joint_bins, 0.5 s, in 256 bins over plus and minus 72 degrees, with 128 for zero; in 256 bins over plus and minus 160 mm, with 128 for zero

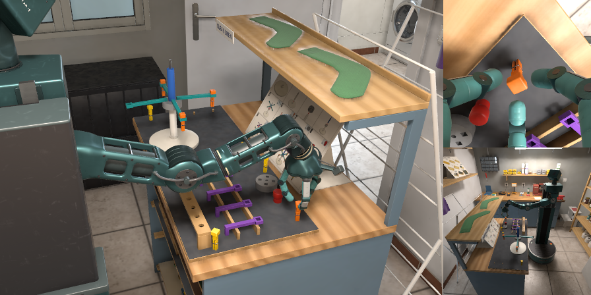R joints 92 63 48 12 -73 163, 81 -645 87, 0 0 -100, -27 96 0, 34, tips 0 -26 152, 22 13 152, -22 12 152. Torso joints 607. Base. Camera -798 -125 834, 82 -27 -51, -31 -95 1

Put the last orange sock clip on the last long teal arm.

128 127 127 128 130 128 56 128 127 129 131 130 129 125 130 129 128 128 128 128
